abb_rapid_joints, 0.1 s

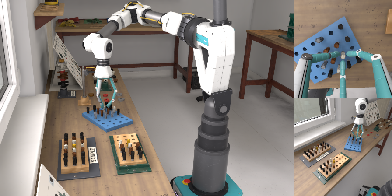R joints 115 65 -124 112 -90 71 -9, 461 -281 58, 0 0 -100, -58 -81 0, 22, tips 0 -17 199, 15 9 200, -15 8 200. Torso joints 245. Base. Camera 690 1234 700, -26 -89 -37, -96 27 2
MoveAbsJ [115.0,64.8,-123.6,112.1,-90.4,70.6,-9.0], vmax, fine, tool0;
g_MoveTo 21.5;
Set_thumb [0.0,-17.0,199.0];
Set_index [14.9,8.6,199.7];
Set_middle [-15.2,8.3,199.8];
Set_torso [244.5];
Set_base [0.0,0.0,0.0];

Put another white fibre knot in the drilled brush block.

MoveAbsJ [113.6,64.5,-123.9,111.9,-91.4,69.2,-8.7], vmax, fine, tool0;
g_MoveTo 21.2;
Set_index [15.2,8.7,199.8];
Set_middle [-15.1,8.2,199.8];
